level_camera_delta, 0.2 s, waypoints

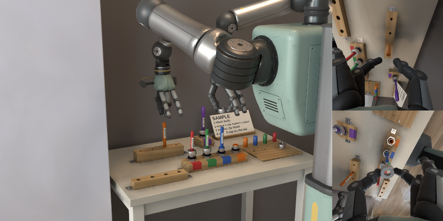R 198 434 1590, 2 100 -2, 74 -3 -67, 26, tips 0 -23 145, 23 79 145, 0 20 146, -23 78 145. L -16 465 1657, 1 100 -4, -41 4 91, 25, tips 0 22 145, 23 -100 131, 0 -20 146, -23 -102 129. Base. Camera 647, 0 27 96, 100 2 0

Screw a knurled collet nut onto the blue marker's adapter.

R500504500500500500485t500511497i500500500m500485494r500500500 L500503500500500500501t500500500i500497497m500500500r500500500 B500500500
